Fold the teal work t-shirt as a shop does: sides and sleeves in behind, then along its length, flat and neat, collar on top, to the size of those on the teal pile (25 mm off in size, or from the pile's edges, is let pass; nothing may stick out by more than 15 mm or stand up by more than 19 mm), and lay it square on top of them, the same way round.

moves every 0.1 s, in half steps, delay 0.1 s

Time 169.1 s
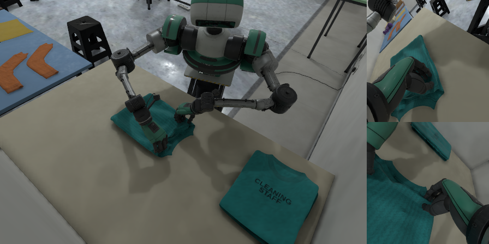C549 R480703396500600500579500439013t515533625i521561626m504561625r487562622l472564609e430661486 L509703432500600500579500439013t515467625i521439625m504439625r487438622l473436609e608660428

R508500494 L508500494e507492500
L505500497
hold
R500500500 Lt500500499
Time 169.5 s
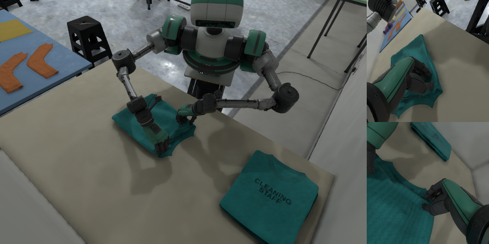C549 R481703395500600500579500439013t515533625i521561626m504561625r487562622l472564609e431661485 L511703431500600500579500439013t515467625i521439625m504439625r487438622l473436609e609659428

hold
hold
Lt500501500
L500500500
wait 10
R500502500 L500502500
R500506500 L500506500
R500508500 L500510500
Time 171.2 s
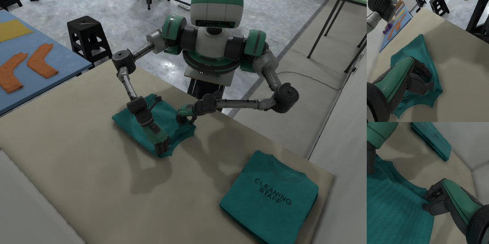C549 R481704394500600500579500439013t515533625i521561626m504561625r487562622l472564609e431661485 L510704431500600500579500439013t515467624i521439625m504439625r487438622l473436609e609659428

R500510500 L500510500
R501510502 L500510500
R501510502 L501508502
R500508500 L501508502t500500501
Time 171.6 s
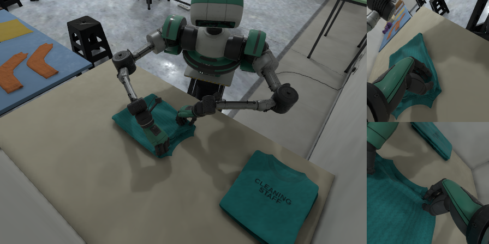C549 R481706394500600500579500439013t515533625i521561626m504561625r487562622l472564609e431662485 L510706431500600500579500439013t515467624i521439625m504439625r487438622l473436609e609660428

Rt500499499 L502504499
hold
Lt500501500m500499500
L500504500
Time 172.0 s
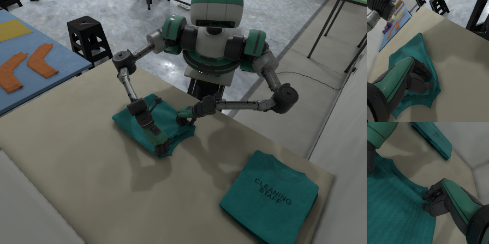C549 R481706394500600500579500439014t515532624i521561626m504561625r487562622l472564609e431662485 L511706431500600500579500439012t515467624i521439625m504439625r487438622l473436609e609660428

hold
Rt500498501
Rt500502500i500497499m500499500r500494500l500494500
Rt501507498i500495498m500498499l500493500
Rt501507498r500494500 Lt499502501r500500499
Rt501505499i500498500 Li500501500
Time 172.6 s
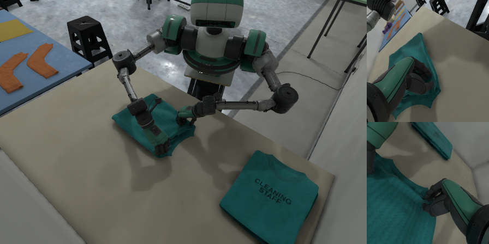C549 R481706394500600500579500439009t515535623i521557624m504560625r487557622l472558609e431662485 L511706431500600500579500439013t515467624i521439625m504439625r487438622l473436609e609660428

Ri500499500 Lm500499501
hold
Rt500501500l500499500 Lr500500501
Rt500499500i500501500
Ri500501501m500500501r500499500 Li501500500
hold
Rt500498501i500501501 Lt500502500
R500500500 L502500499
R500492500r500499499 L503492501
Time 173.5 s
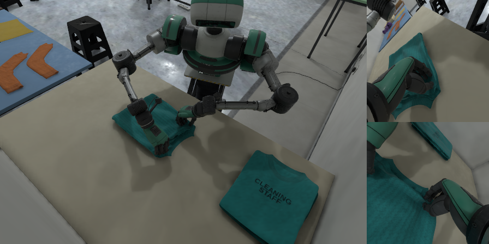C549 R481706394500600500579500439008t515535623i521557625m504559625r487555622l472556609e431662485 L511706431500600500579500439013t515467625i522439625m504439625r487438622l473436609e609660428

R500482500m500499500r500498499l500499500 L503482501i499499500
R500474500499500498500 L501476502
R501472502i500499500 L501474502500498500500t501500500i499500500
R501474502 L503474501t500499500
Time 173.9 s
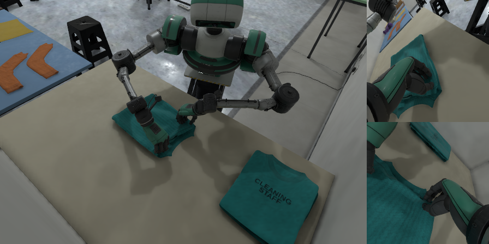C549 R481702394500600500579500439009t515534624i521558625m504559625r487553621l472555609e431661485 L511703431500600500579500439015t515469625i521439625m504438626r487438622l473436609e610659428

R502476499 L503474501500496500500m500501500
R502478499l500499500 L503476501500496500500
R501478497t500499500i500501500m500501500r500501501l500500501 L503480501500496500500t500503500i500496500m500497499r500496500l500496500
R501482497t500492501i501510501m500509501r500511502l499509502 L503482501500494500500t500509500i500490500m500490499r500491500l500491500
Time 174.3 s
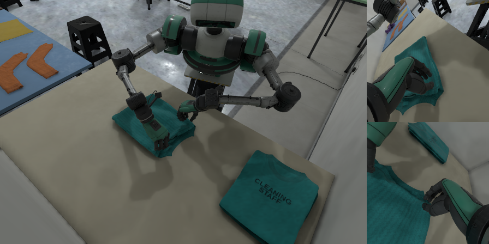C549 R482698394500600500579500439009t515534624i521557625m504559625r487553621l472555609e431659484 L511698431500600500581500441014t515468625i521439625m504439626r487438622l473436609e610657428

R502484499t500480501i500522501m500520501r500525502l498523502 L504482499500492500500t500514500i500485500m500485500r500488500l500486500
R502484499t500476500i500525500m500524500r500528500l501525501 L504480499500490500500t500517500i500483500m500483500r500485500l500485500
R502484496i500520499r501519499l500519499 L504480499500488500500t500517500i500484500m500484500r501488500l500487500
R501484494502500499500t500490499i500510499m500510499r501510498l501512498 L506482498500484500500r500488500
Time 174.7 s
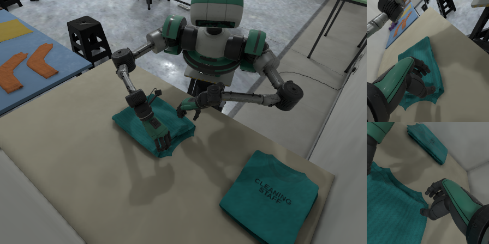C549 R482694394500600500579500439051t515514625i521579626m504580626r487578623l471579612e431658484 L512693431500600500584500446046t515483625i521422625m504422625r487423622l473420610e612655428

R501484494r500506499l501507498 L508484497500480500500e521484505
R500486493502498499500l501506498 L509484499500478500500l500498500e521482505
R502486492r500502500 L507482500500474500500l500498500e522484507
R502486492 L506484498500472500500l500498500e522488507
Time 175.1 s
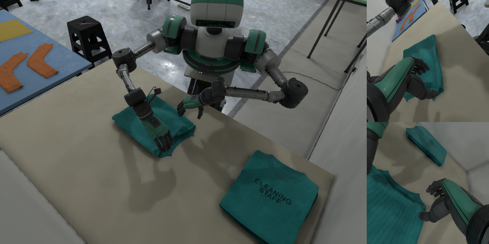C549 R482691392501600501580500440063t515508624i521586625m504586625r487586622l472588609e432656482 L514690431500600500592500460063t515492625i521414625m504414625r487414622l473414609e616652429

R502484492502500499500 L508482497500470500500l500498500e522486507
R499488491 L511486498500468500500e523486509
R501488490502498499500 L508484497500466500500
R502488492 L508484497500466500500
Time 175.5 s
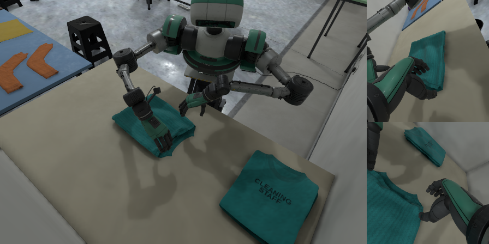C549 R482688390502600502580500440063t515508624i521586625m504586625r488586622l472589609e434655480 L516686430500600500599500483063t515493625i521414625m504414625r487414622l472411609e621649431

R502490492502498499500 L509488499500464500500
R501488490 L509488499500464500500
R502490492 L508488497500464500500
R501492494502498499500 L506490498500464500500
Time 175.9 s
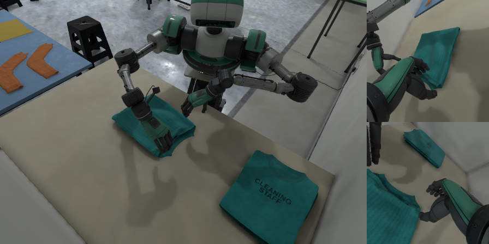C549 R483686388502600503581500441063t515508624i521586625m504586625r488586622l472589609e437654477 L517683429500600500600500510063t515493625i521414625m504414625r487414622l472411609e624646433

R501492494 L506490498500464500500
R504494495 L505492497500464500500
R502494496 L503494498500466500500e497482499
R502494499502500499500 L503494498500466500500
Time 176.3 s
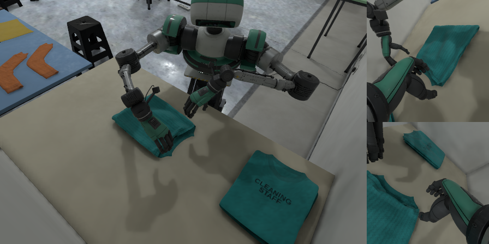C549 R483684387503600504581500442063t515508624i521586625m504586625r488586622l472589609e438653475 L519682429500600500593500536063t515493625i521414625m504414625r487414622l472411609e626645433

R503494498502498499500 L503494498500466500500
R503496498 L503496498500466500500
R503496498 L503496501500466500500
R502494499502498499500 L503496501500464500500
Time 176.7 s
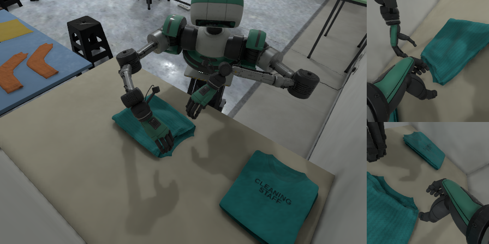C549 R483683386503600505582500442063t515508624i521586625m504586625r488586622l472589609e440652474 L519681428500600500581500559063t515493625i521414625m504414625r487414622l472411609e624642433

R502494499 L503496498500462500500
R502496499 L503496498502464499500
R502496499 L502496499501464497500
R502496499501500497500 L502496499499464498500
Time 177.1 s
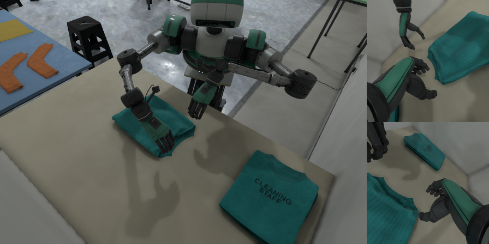C549 R484683386504600506582500443063t515508624i521586625m504586625r488586622l472589609e441652474 L520680428500600501562500579063t515493625i521414625m504414625r487414622l472411609e620640431

R502496499501498497500 L502498499500464500500e470484491
R503498498 L502498499500464500500
L502498499500466500500
R503498501 L503498501500466500500
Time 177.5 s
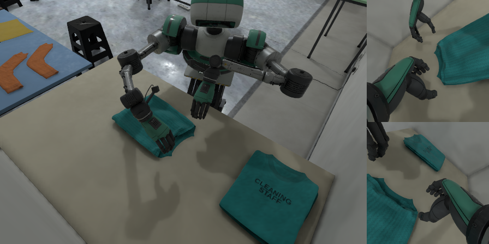C549 R484682385505600506583499444063t515508624i521586625m504586625r488586622l472589609e441652473 L520679427500600500538500592063t515493625i521414625m504414625r487414622l472411609e614637428

R503498501502498499500 L503498501500466500500
L500498500499468498500
R502498499 L500500500501468497500e465486495
L500500500502470499500e468474500
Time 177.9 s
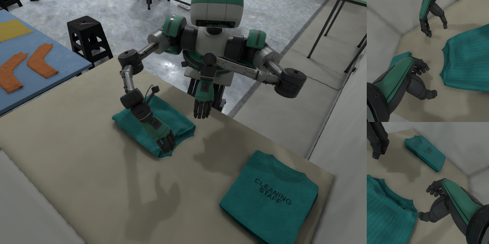C549 R485682385505600507583499444063t515508624i521586625m504586625r488586622l472589609e442652472 L521679427500600500514500599063t515493625i521414625m504414625r487414622l472411609e607636427

R502498499 L498498501500472500500e472466502
L501500502500472500500e472464505
R502500499 L500500500500472500500e474466505
R502500499502498499500 L500502500499472503500e480466506
